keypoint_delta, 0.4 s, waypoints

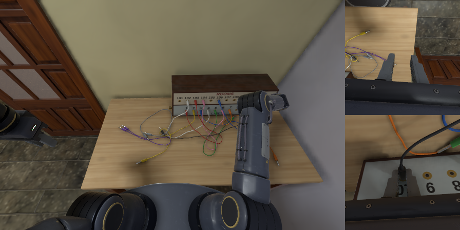R 525 703 581, -2 88 48, -100 -1 -4, 12. L -389 389 195, 1 99 10, -100 1 5, 29. Base. Head 0 52. Camera 773, 0 79 61, 100 0 0

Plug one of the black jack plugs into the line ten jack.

R499498508490498503514499504 L500500501 B500500500 E500498
